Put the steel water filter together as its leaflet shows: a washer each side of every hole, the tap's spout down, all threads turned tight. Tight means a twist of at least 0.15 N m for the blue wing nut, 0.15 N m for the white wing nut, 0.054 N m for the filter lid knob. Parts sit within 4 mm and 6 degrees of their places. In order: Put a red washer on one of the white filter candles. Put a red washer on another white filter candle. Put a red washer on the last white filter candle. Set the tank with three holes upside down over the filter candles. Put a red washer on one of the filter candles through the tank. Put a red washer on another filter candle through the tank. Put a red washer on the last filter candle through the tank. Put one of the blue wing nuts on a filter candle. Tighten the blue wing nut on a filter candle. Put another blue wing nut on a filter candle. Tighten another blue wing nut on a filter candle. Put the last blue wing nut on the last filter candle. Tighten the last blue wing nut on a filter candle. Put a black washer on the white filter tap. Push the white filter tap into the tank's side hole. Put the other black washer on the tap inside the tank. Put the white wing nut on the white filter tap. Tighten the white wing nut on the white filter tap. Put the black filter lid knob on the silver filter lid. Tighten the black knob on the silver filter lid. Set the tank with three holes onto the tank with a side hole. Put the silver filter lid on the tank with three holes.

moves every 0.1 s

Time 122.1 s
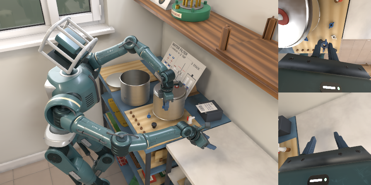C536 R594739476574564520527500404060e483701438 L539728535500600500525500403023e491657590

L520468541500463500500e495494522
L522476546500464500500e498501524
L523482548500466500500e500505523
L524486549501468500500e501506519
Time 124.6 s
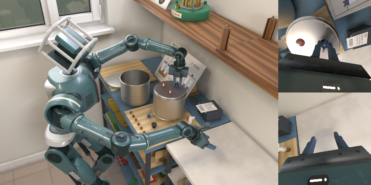C536 R594739476574564520527500404060e483701438 L560721577500600500595500469023e491664607

L499501499500546500500
L499501500500557501500
L500501500500559501500
L500501500500559501500
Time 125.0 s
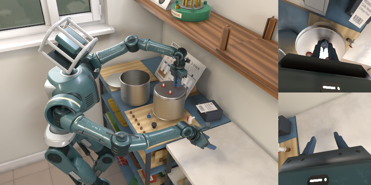C536 R594739476574564520527500404060e483701438 L560721577500600500550500413023e492666609

L499501500500559501500
L499501500500558501500
L499501500500558501500
L500501500500558501500e501503500
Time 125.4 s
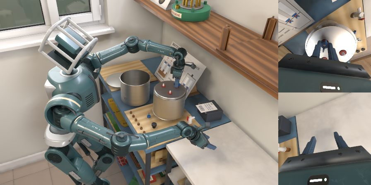C536 R594739476574564520527500404060e483701438 L560721577501600500458501409023e492669610

L500501500500558501500
L500501500500558501500
R500500500 L500501500500558501500
L500501500500558501500
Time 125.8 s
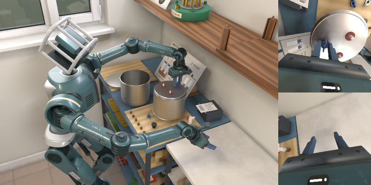C536 R594739476574564520527500404060e483701438 L560721577501600500405501470023e492670611

L500501500500558501500
L500501500500558502500
L500501500500558502500e501502499
L500501500500558501500
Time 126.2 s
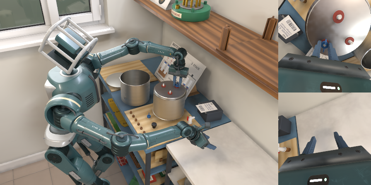C536 R594739476574564520527500404060e483701438 L560721577501600500409501542023e493672611

L499501500500558501500
L500501500500558501500
L500501500500558501500
L500501500500558501500
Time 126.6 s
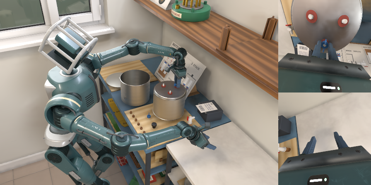C536 R594739476574564520527500404060e482701438 L560721577501600500481501598023e493673612

L500501500500554501500
L500501500500534501500
L500501500500513501500
hold
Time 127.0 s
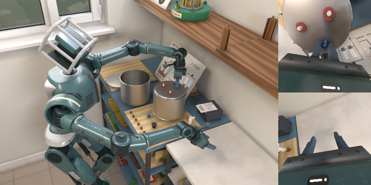C536 R594739476574564520527500404060e482701438 L560721577500600499522501598023e494674612

hold
L500501500500500500523
hold
L500500500
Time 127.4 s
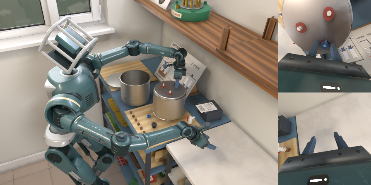C536 R594739476574564520527500404060e483701438 L560722577500600499522501598043e494675612

hold
L500500500500495500500
L500500500501475500500
L500499500501453500500e498495498
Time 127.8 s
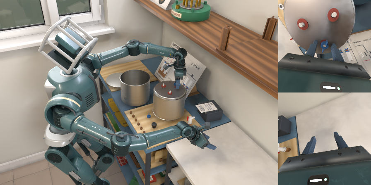C536 R594739476574564520527500404060e483701438 L560722577500600500498500600046e494675612

L500499500500441499500
L500499500500439499500
L499500500500439500500
L500500500500438499500e499494499
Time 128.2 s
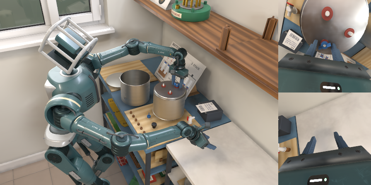C536 R594739476574564520527500404060e483701438 L560721577500600500429500571046e493673612

L500500500500438499500
L500499499500439499500
L500500500500439500500
L500500500500438500500
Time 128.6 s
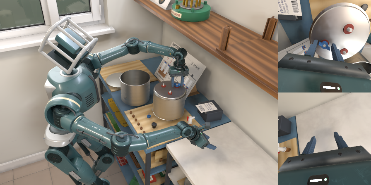C536 R594739476574564520527500404060e483701438 L560721577500600500402500478046e493671611

L500500500500438499500
L500499499501438499500e498493497
L500499500500439499500
L500500500500439499500
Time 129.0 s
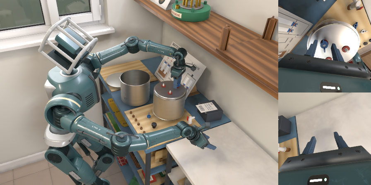C536 R594739476574564520527500404060e483701438 L560721577500600500456500410046e492669610

L500501501500438500500
L500500500500438500500
L500499500500438499500e499491496
L500500500501439499500
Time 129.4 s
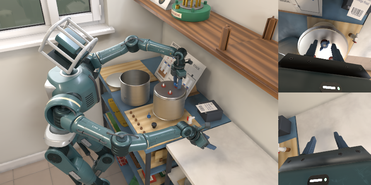C536 R594739476574564520527500404060e483701438 L560721577500600500542500409046e492667609

L500500500501438499500
L500500499500438499500
L500500500500438500500
L500500500500439500500e499501500
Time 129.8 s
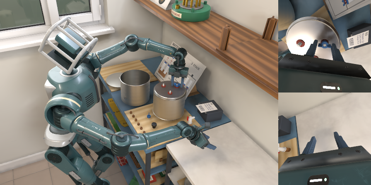C536 R594739476574564520527500404060e483701438 L560721577500600500597500476046e491664608

L500500500500439499500
L500500500500438499500
L500500500500438500500
L500500500500443500467
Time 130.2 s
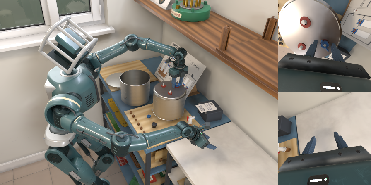C536 R594739476574564520527500404060e483701438 L560721577500600500580500560046e491664607

L500500500500464500500
L500500500500486500500
hold
hold
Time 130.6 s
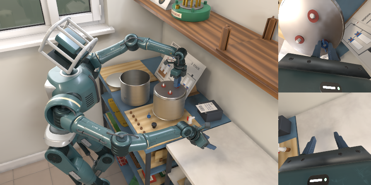C536 R594739476574564520527500404060e483701438 L560721577500600500565500576023e491663607

L499500500500500500500
hold
hold
L500500500
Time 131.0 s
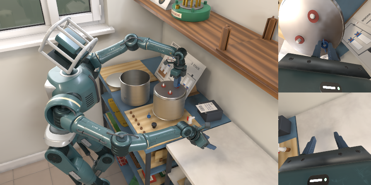C536 R594739476574564520527500404060e483701438 L560721577500600500565500576022e491663607

hold
hold
L500500500500525500500
L500500500500550500500
L500500500500560501500
